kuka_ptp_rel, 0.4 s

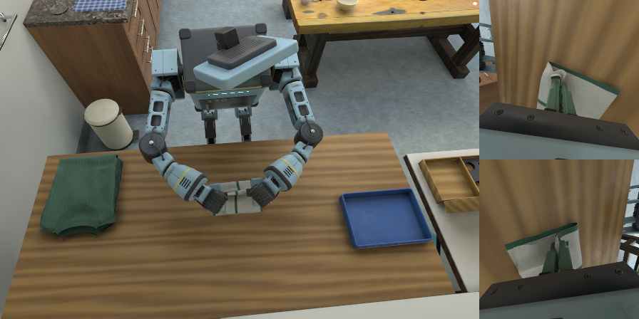R joints 114 15 -95 64 111 -99 -41, 518 -89 40, -47 3 -88, -88 -2 47, 4. L joints 109 13 -86 64 103 -104 -37, 514 74 42, -47 -2 -88, 88 -2 -47, 3. Torso joints 374. Base. Camera 985 -55 1172, -49 6 -87, 12 99 1

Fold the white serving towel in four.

R: PTP_REL {A1 -0.11, A2 -0.58, A3 0.00, A4 -1.51, A5 -0.47, A6 -0.14, A7 -0.89}
R: GRIP(0.8)
L: PTP_REL {A1 -0.03, A2 -0.36, A3 0.03, A4 -1.10, A5 -0.54, A6 0.43, A7 -0.70}
L: GRIP(5.5)
